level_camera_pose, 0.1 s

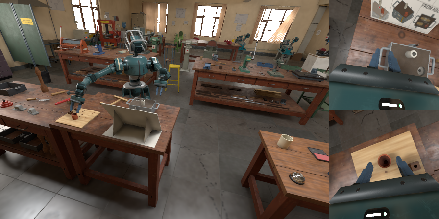R -723 702 1073, -22 83 -51, -92 -1 38, 66. L -21 575 1210, -15 82 -55, -97 -1 24, 24. Base. Camera 788, 3 52 86, 100 -6 0
R319676518478583449408499538066 L495644553485582445403499524024 B500500500

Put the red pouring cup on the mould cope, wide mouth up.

R318681515478583449408499538066 L495644552
